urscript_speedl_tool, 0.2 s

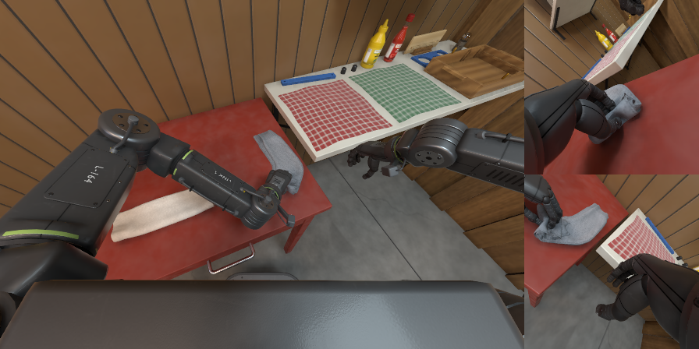R 274 443 301, 4 100 -8, -42 9 90, 39, tips 12 14 104, 18 65 105, 3 66 106, -10 66 102, -24 68 92. L 72 530 297, 17 93 34, -42 38 -83, 6, tips 14 -33 102, 18 -51 105, 3 -52 105, -11 -50 103, -23 -51 92. Base. Head 0 57. Camera 1347, 0 84 54, 100 0 0

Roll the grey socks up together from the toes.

speedl(in_tool([0.000, 0.000, 0.000, 0.00, 0.00, 0.00]), a=5) # right
rq_move(130) # right
set_thumb([0.000, 0.000, 0.000]) # right
set_index([0.000, 0.000, 0.000]) # right
set_middle([0.000, 0.000, 0.000]) # right
set_ring([0.000, 0.000, 0.000]) # right
set_little([0.000, 0.000, 0.000]) # right
speedl(in_tool([-0.003, -0.058, -0.084, -0.44, -0.11, -0.34]), a=5) # left
rq_move(255) # left
set_thumb([-0.005, -0.005, -0.003]) # left
set_index([0.000, 0.000, 0.000]) # left
set_middle([0.000, 0.000, 0.000]) # left
set_ring([-0.001, 0.013, -0.003]) # left
set_little([0.000, 0.010, 0.000]) # left
set_base([0.000, 0.000, 0.00])
set_head([0.00, 0.00])
